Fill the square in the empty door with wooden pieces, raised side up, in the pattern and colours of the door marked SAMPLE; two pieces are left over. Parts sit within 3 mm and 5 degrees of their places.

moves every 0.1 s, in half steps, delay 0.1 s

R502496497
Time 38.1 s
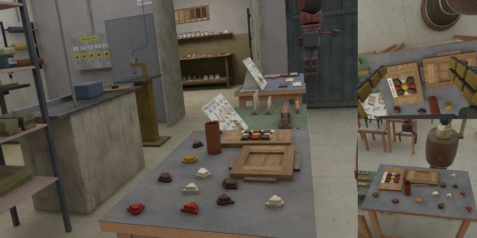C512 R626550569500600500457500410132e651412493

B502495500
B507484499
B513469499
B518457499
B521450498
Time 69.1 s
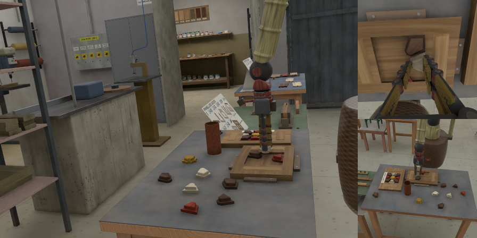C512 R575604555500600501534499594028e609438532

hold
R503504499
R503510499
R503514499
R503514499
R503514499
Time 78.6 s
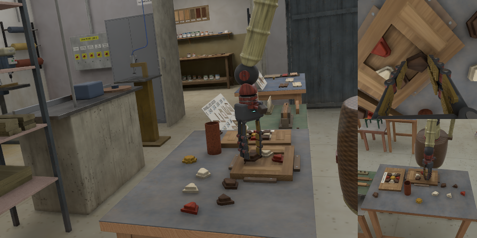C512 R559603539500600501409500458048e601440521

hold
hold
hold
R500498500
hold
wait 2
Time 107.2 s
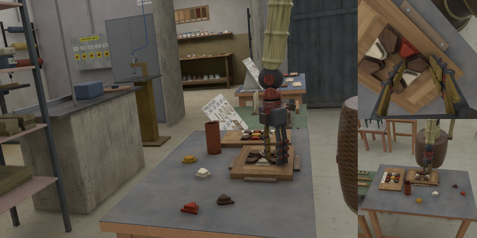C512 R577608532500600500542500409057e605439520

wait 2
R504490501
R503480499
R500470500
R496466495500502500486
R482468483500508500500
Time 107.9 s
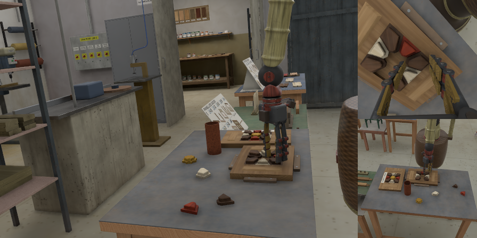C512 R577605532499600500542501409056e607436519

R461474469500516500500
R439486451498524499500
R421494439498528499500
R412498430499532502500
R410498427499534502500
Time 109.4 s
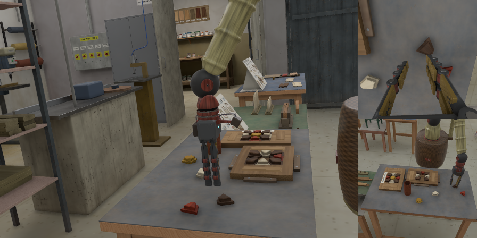C512 R519601486501600501470501405042e582449489

R431512446498526503500
R449514461499520502500
R472512476499512502500
R490506490
R498500499
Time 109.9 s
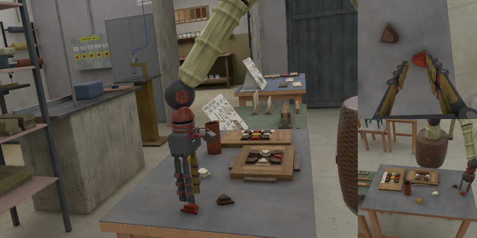C512 R501605471501600501448501415042e573460482

hold
hold
R503506502
R503514502
R504520501499502502500
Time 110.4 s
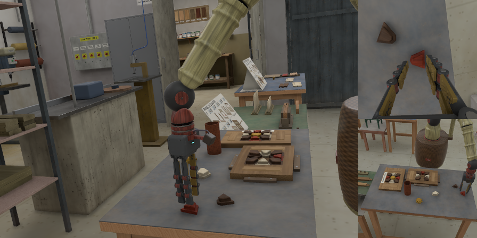C512 R500606470500600500447500415042e573461482

R503518499501502503478
R504514501
R503510502
R503504502
hold
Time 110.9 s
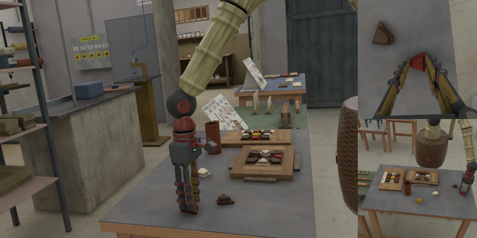C512 R500611470499600500447500415037e571464481

hold
hold
hold
R503496499500500500504
R502494501
R502486501
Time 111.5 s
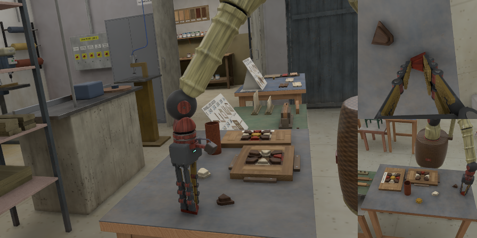C512 R500611470499600500447500415028e571464481

R503474502
R507458504
R512446511500504500500
R524446528500514500500
R541456550498526499500
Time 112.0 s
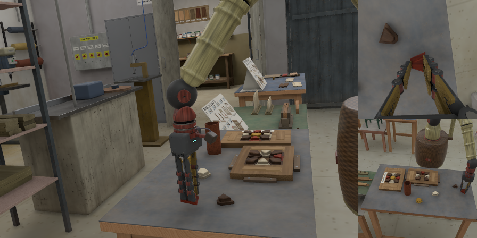C512 R501603472499600500445500417028e574459482

R559472574498536499500
R569486588501544498500
R577496596501548498500
R579496597501550498500
R578496599501550498500
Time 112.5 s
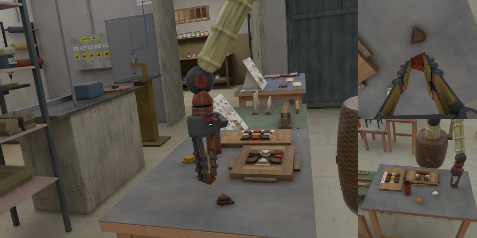C512 R517599493499600500419499441028e583448493

R578496599503550499500
R581498598503550499500
R581496598501548498500
R580496600501548498500
R578496599501550498500
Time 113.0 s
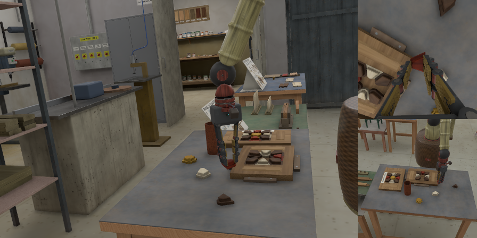C512 R537599518500600500402500481028e592441507

R578498599501550498500
R577500596503548499500
R572506590503544499500
R563510579501540498500
R544516556501528498500
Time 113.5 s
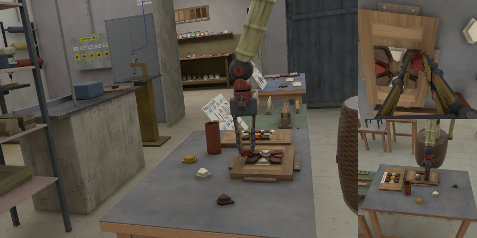C512 R556600542500600500403500523028e601438521

R528518534503516499500
R513516513503506499500
R505510503
hold
hold
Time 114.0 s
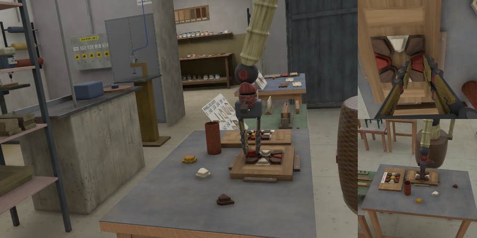C512 R561604548500600501406500534028e602441527

hold
hold
R502502501499502502500
R502508501
R502514501501500503500
R502514501
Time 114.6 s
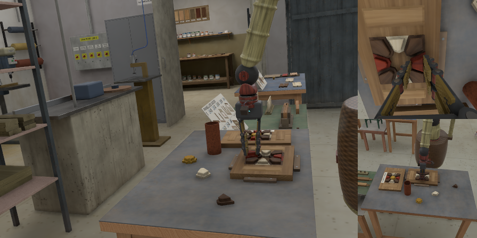C512 R560605549500600501406499534028e601441527

R502512501
R502508501
R502504501
hold
hold
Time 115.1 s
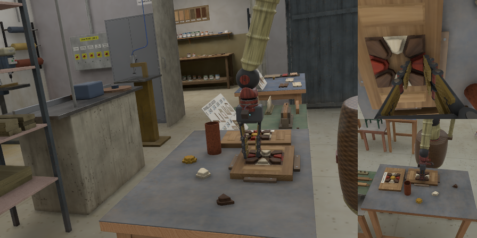C512 R560608549499600501406499534028e600444528

R502496501500500500510
R502496501500500500508
hold
hold
R503498499
hold
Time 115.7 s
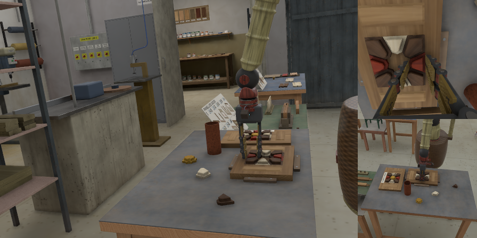C512 R560608549499600501406499534038e600444528

hold
hold
R502488501
R502480501
R499470502
R496468502500500500520
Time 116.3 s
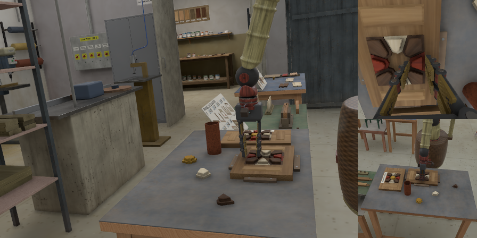C512 R560606549499600501406499534036e601442528

R476468510500498500500
R455476520500494500500
R425486532498492499500
R405494540498490499500
R390498544500490500500
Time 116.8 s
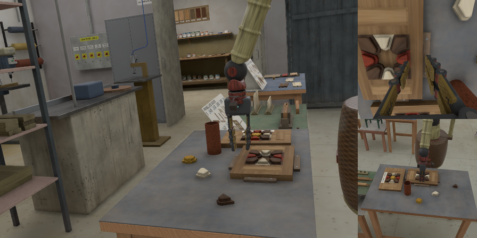C512 R551601552499600501405499531037e599441528

R390498544500488500500
R391498542500488500500
R390498544501488503500
R393504543501488503500
R399508542501490503500
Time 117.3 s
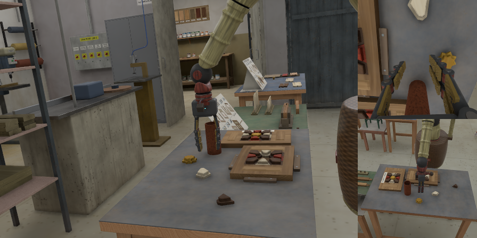C512 R519601564500600500402500520056e586454533

R416514535501492503500
R439514526501494503500
R468510515
R487506508
hold
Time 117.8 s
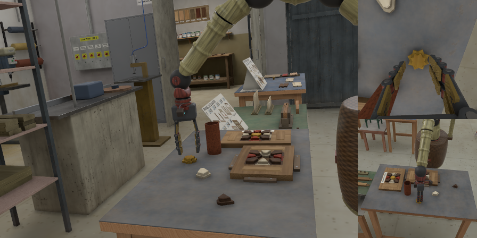C512 R502605571501600500401501514056e576468537

hold
hold
hold
R501504498500498500500
R501510498
R503514499
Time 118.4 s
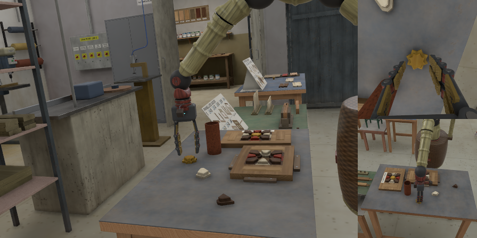C512 R502605571500600500401500514056e576469537

R503514499500500500478
R504512501
R504510501
hold
hold
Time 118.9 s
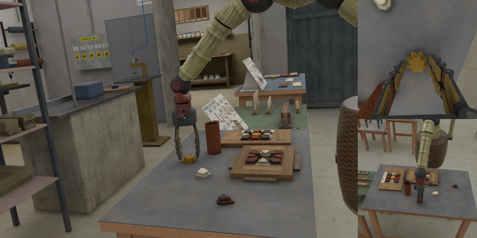C512 R502610571500600500401500514052e574471537

R502496501
hold
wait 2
R503496499500500500504
R503494499
R503486499
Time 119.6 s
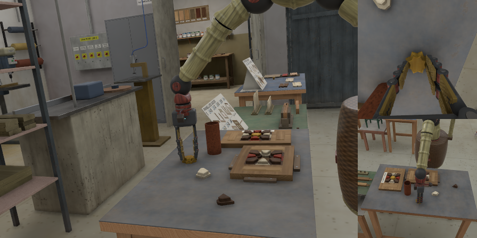C512 R502610571500600500401500514041e574472537

R504472501
R507458500
R515448496
R536450486500504500500
R561456478500506500500
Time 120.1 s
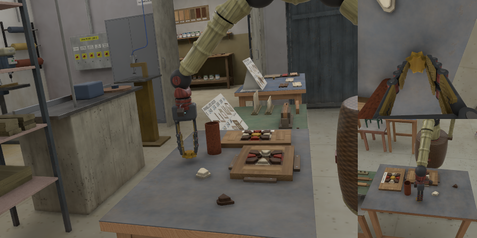C512 R503603571500600500401500514041e577466536

R590472467500508500500
R609486460500508500500
R620496456498510499500
R620496456498510499500
R620496456499510497500
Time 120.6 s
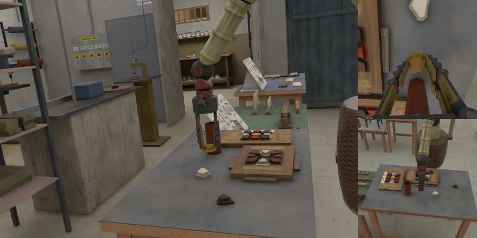C512 R525598562499600501402499520041e589450531

R621498454499510497500
R621498454499510497500
R620500456498510499500
R610506459498510499500
R594512465498508499500
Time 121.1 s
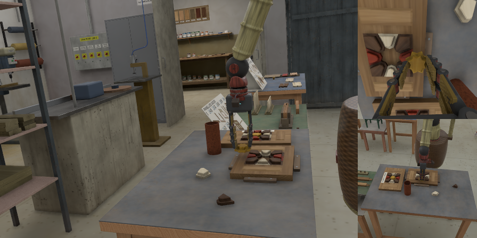C512 R556598550499600501404499529041e604438526

R567516476499506497500
R542516485
R519512494
R508508498
R503502499
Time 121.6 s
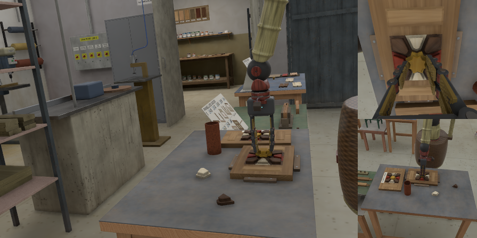C512 R571602545500600501406500533041e608437525

hold
hold
hold
R502504501499502502500
R502510501
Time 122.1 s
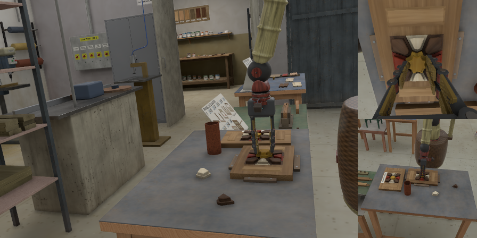C512 R571603544500600501406500533041e607437525

R503512502
R502508501
R503504499
R503502499
hold
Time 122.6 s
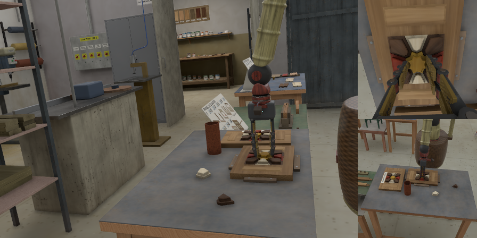C512 R571606545500600500406500534041e606439526

R502498501
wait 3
R502498501500500500510
R503498499500500500506
hold
hold
R502498501
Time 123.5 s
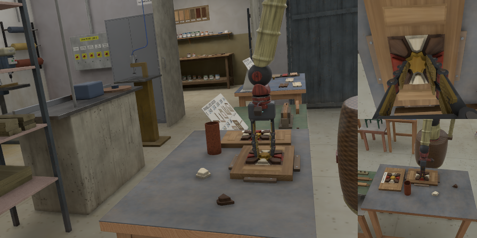C512 R571606545500600500406500534041e606440526

hold
hold
hold
hold
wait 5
R503488499
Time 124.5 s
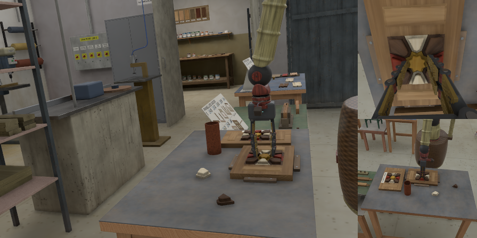C512 R571606545500600500406500534047e606440526

R503476499
R502456501
R503442499500500500523
R502428501
R503424499
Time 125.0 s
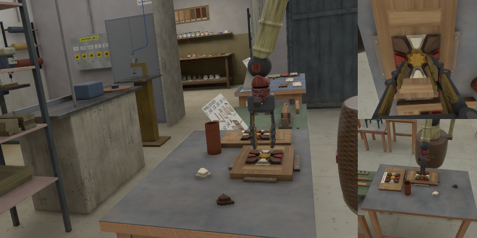C512 R571599545499600500406499534047e610434524

R502428501
R502438501
R502456501
R502472501
R502486501
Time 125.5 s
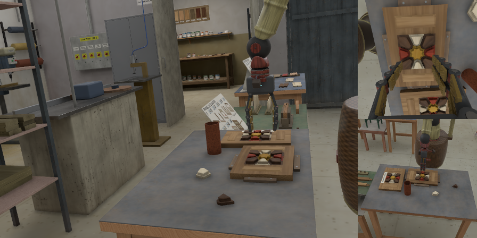C512 R571582544499600500406499534070e621425518

hold
Re491500506
hold
hold
hold
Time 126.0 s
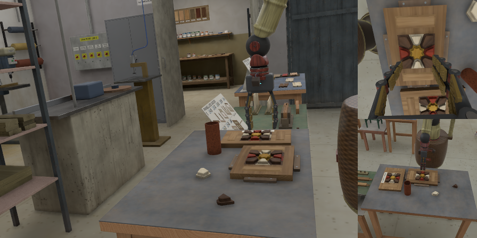C512 R571581545500600500406500534070e621423518

hold
hold
hold
hold
hold
